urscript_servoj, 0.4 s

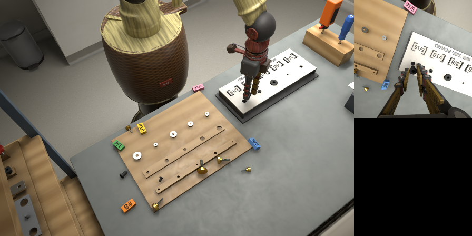R joints -22 18 23 103 0 36 -9, 519 198 102, -1 0 -100, -51 86 0, 22. Torso joints 256. Base. Camera 1026 -256 891, -55 19 -81, 45 89 -9
servoj([-0.3818, 0.3120, 0.4045, 1.7967, 0.0043, 0.6289, -0.1523])
rq_move(213)
set_torso([0.256])
set_base([0.000, 0.000, 0.0000])

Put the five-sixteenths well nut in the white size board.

servoj([-0.3796, 0.3135, 0.4200, 1.8110, 0.0046, 0.5977, -0.1549])
rq_move(217)
